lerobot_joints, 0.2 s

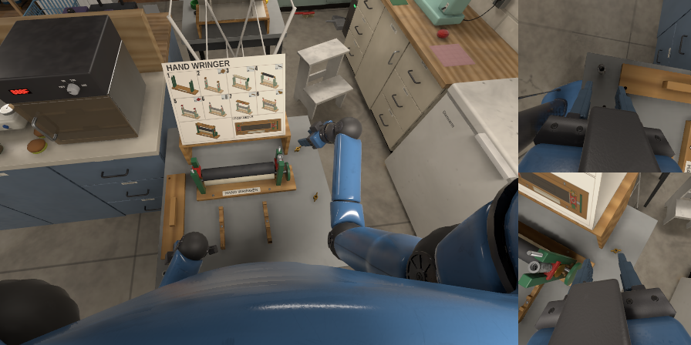R joints 14 12 93 25 -78 -54, 610 -255 205, 51 29 -81, 61 -78 11, 49. L joints -24 -30 116 -26 -101 111, 223 257 104, -5 49 -87, 100 0 -5, 44. Torso joints 823. Base. Head -7 62. Camera 94 -8 930, 47 -6 -88, -12 -99 0
{"right_j1.pos": 14.1, "right_j2.pos": 12.1, "right_j3.pos": 92.8, "right_j4.pos": 24.7, "right_j5.pos": -78.0, "right_j6.pos": -53.6, "right_grip.pos": 52, "left_j1.pos": -23.8, "left_j2.pos": -29.7, "left_j3.pos": 116.5, "left_j4.pos": -26.0, "left_j5.pos": -101.1, "left_j6.pos": 111.3, "left_grip.pos": 47, "t1.pos": 822.6, "forward.pos": 0.0, "left.pos": 0.0, "turn_left.pos": 0.0, "pan.pos": -6.9, "tilt.pos": 61.7}

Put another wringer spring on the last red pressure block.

{"right_j1.pos": 14.1, "right_j2.pos": 12.1, "right_j3.pos": 92.8, "right_j4.pos": 24.7, "right_j5.pos": -78.0, "right_j6.pos": -53.6, "right_grip.pos": 52, "left_j1.pos": -20.9, "left_j2.pos": -29.4, "left_j3.pos": 112.6, "left_j4.pos": -27.6, "left_j5.pos": -99.9, "left_j6.pos": 119.3, "left_grip.pos": 47, "t1.pos": 822.6, "forward.pos": -0.2, "left.pos": -0.1, "turn_left.pos": 0.0, "pan.pos": -6.8, "tilt.pos": 61.7}
